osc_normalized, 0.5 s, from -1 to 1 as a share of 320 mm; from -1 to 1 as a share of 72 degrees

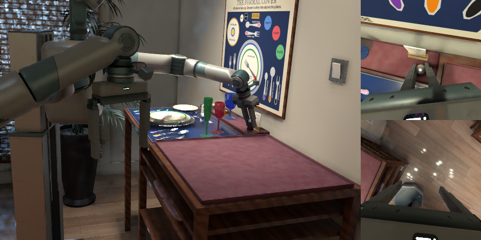R 275 -551 221, 0 0 -100, -77 -64 0, 128. L 814 358 45, 34 25 -90, 59 -81 0, 28. Base. Camera 380 -1439 532, 4 97 -26, 100 -3 4

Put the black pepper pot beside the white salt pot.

[0.000, 0.000, 0.000, 0.000, 0.000, 0.000, -1.00, -0.182, 0.310, 0.107, -0.004, 0.003, -0.045, 0.71, 0.000, 0.000, 0.000]
